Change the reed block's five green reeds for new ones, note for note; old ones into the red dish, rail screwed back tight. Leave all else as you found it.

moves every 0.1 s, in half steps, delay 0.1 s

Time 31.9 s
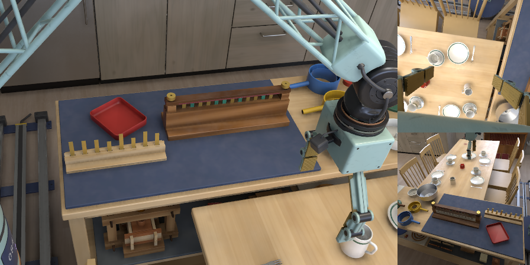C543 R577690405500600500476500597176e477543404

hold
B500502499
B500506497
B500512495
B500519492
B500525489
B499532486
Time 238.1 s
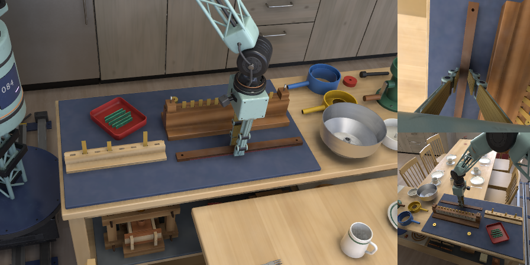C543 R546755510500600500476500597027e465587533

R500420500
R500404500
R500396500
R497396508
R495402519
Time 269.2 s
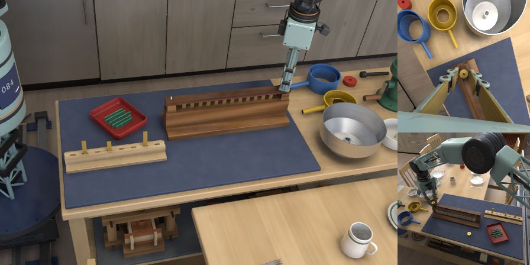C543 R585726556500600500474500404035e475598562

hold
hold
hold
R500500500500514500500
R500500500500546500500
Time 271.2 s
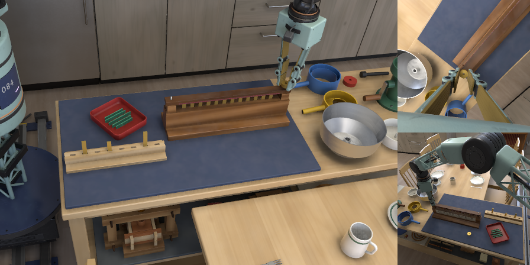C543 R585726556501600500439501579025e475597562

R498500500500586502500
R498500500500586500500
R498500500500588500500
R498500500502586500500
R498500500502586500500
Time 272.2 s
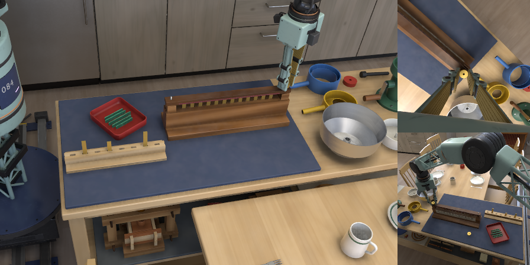C543 R585726556501600499578500562025e475597562

R498500500502586500500
R498500502500586500500
R498500502500586500500
R498500502502588500500
R500500502502588500500
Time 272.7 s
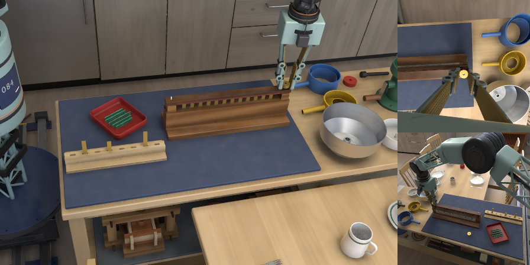C543 R585726556501600500599499490025e475597562

R500500502502586500500
R500500502500586502500
R500500502500586500500
R500500502500586500500
R500500500500586500500
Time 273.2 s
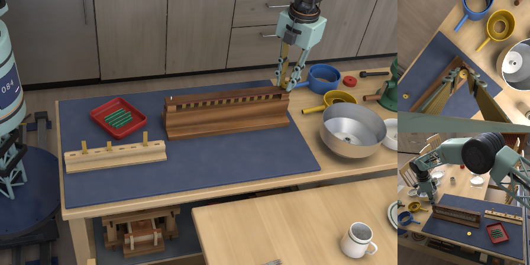C543 R585726556500600500564500423025e475598562

R500500500502586500500
R500500500502568500500
R500500500500536498500
hold
hold
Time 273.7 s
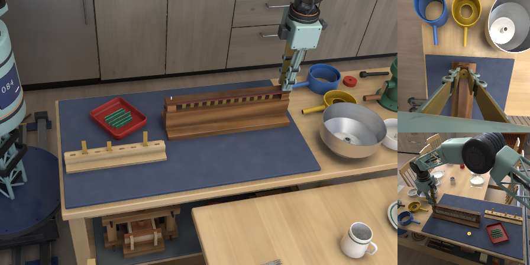C543 R585726556500600500514500401025e475598562

hold
R500500500500500500510
hold
hold
hold
hold
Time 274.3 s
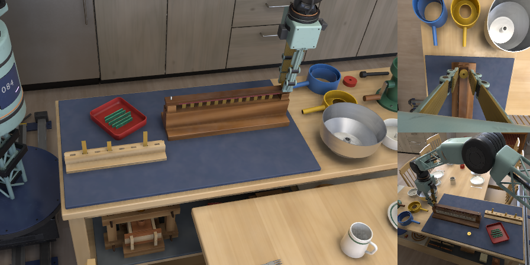C543 R585726556500600500514500401035e475598562

hold
R500500500500480500500
R500500500500448500500
R500500500500422500500
R500500500500414500500
R500500500500414500500
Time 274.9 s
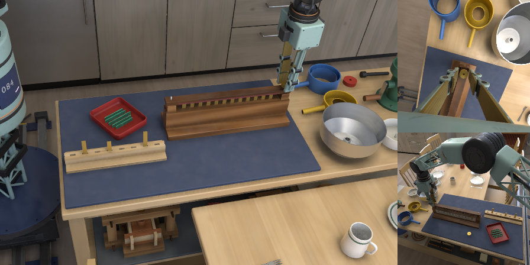C543 R585726556500600500551500414035e475598562

R500500500500414500500
R500500500500414500500
R500500500500414500500
R500500500500414500500
R500500500498414500500
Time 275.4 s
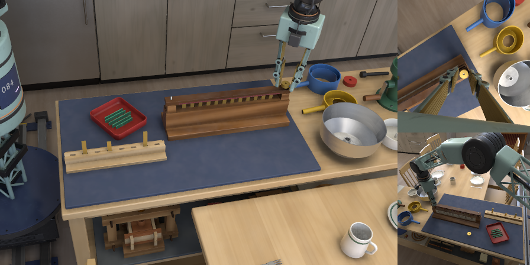C543 R585726556500600500597500475035e475598562

R500500500498414500500
R500498502500414500500
R500500500500414500500
R500500500500414500500
R500500500500414500500
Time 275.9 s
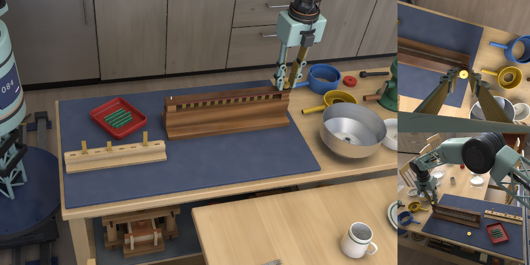C543 R585726556500600500587500549035e475598562

R500500500500414500500
R500500500500414500500
R500500500500414500500
R500500500500414500500
R500500500500414500500
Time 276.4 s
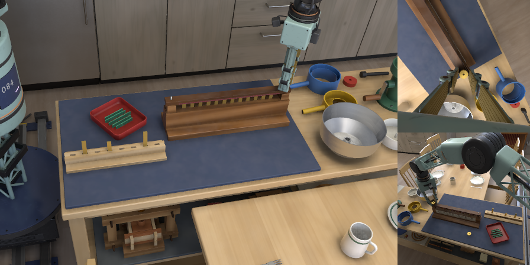C543 R585726556500600500528500596035e475598562

R500500500500414500500
R500500500500412500500
R500500500500414500500
R500500500500414500500
R500500500500414500500
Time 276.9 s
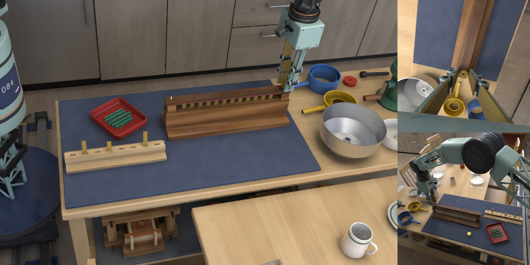C543 R585726556500600500452500588035e475598562

R500500500498414500500
R500500500498414500500
R500498502500414500500
R500498500500414500500
R500500500500414500500
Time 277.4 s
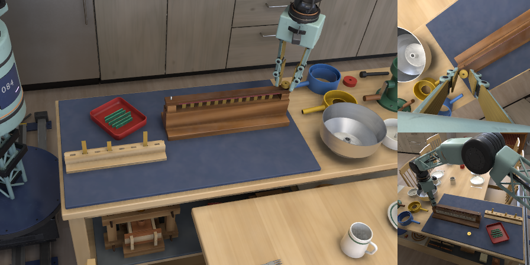C543 R585726556500600500404500530035e475598562

R500500500500412500500
R500500500500412500500
R500500500500414500500
R500500500500416500500
R500500500500414500500
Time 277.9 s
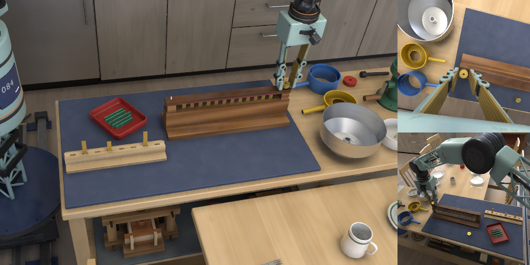C543 R585726556500600500411500454035e475598563

R500500500500414500500
R500500500500414500500
R500500500500414500500
R500500500500438500500
R500500500500472500500
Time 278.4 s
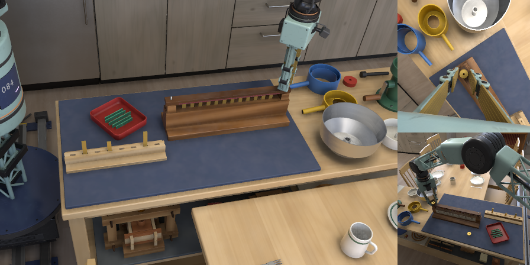C543 R585726556500600500468500405035e475598563

hold
R500500500500500500465
hold
hold
hold
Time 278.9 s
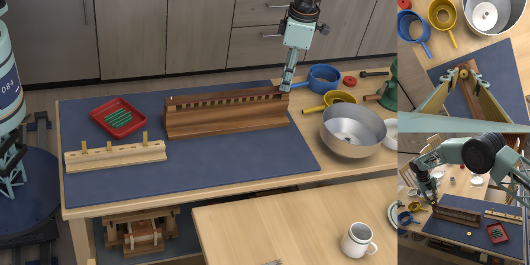C543 R585726556500600500474500404027e475598562

hold
hold
R500500500500502500500
R500500500500526500500
R500500500500558500500
R500500500500580500500
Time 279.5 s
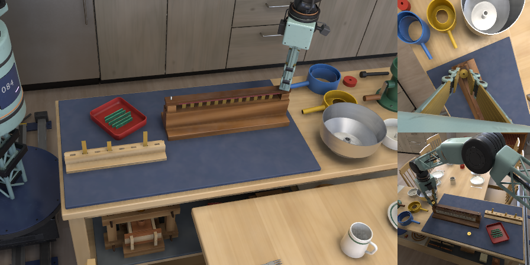C543 R585726556500600500462500407026e475598562

R500500500500586500500
R500500500500586500500
R500500500500586500500
R500500500500586500500
R500500500500586500500
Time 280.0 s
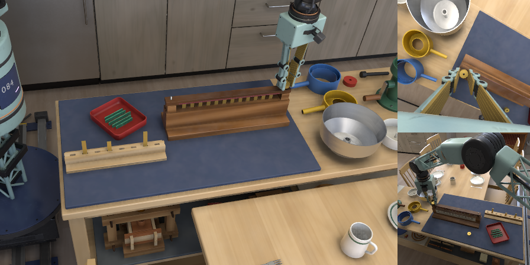C543 R585726556500600500408500460026e475598563

R498500500500586500500
R498500500500588500500
R498500500500586500500
R498500500500586500500
R498500500500586500500
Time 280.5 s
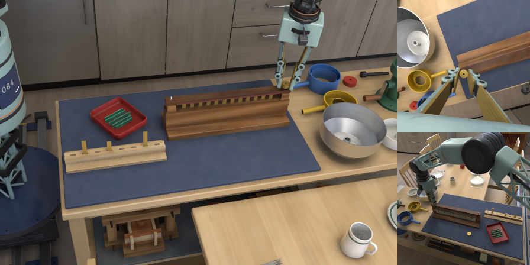C543 R585726556500600500406500535026e475598562

R498500500500588500500
R498500500500586500500
R498500500500586500500
R498500500500586500500
R498500500500586500500
